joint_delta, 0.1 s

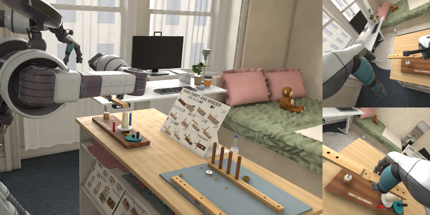R joints 106 -13 -89 80 47 -94 92, 641 394 189, -1 -1 -100, 100 -1 -1, 30, tips 21 33 153, 34 84 155, 9 84 154. L joints 71 119 -40 130 80 -67 61, 453 576 382, 0 0 -100, -82 -57 0, 119, tips 21 14 152, 30 -130 154, 6 -130 154. Torso joints 486. Base. Camera -233 -1396 755, 54 79 -29, 84 -54 7

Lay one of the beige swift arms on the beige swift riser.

R487459486446482524498485t503526492i499486496m499489496 L502501500501502501500500 B500500500
